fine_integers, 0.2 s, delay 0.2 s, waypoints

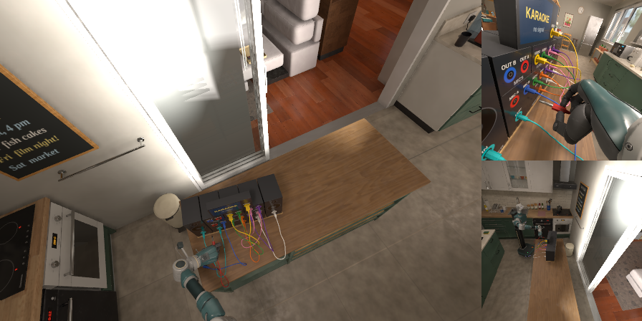R 679 -191 1028, 48 -8 -87, 31 -92 25, 2, tips 19 34 106, 19 57 108, 6 45 63, -10 43 56, -22 42 51. Base. Camera 483 -516 2213, 51 17 -84, 9 -99 -14
67883,-19073,102830,28326,5451,7097,196,1914,3397,10611,1923,5719,10847,643,4467,6266,-1001,4312,5596,-2196,4230,5087,0,0,0

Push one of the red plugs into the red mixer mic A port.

72590,-18848,98480,28192,5447,6082,44,2014,4912,9796,2139,4292,9898,646,4442,6302,-1011,4329,5580,-2161,4237,5096,9,-29,1
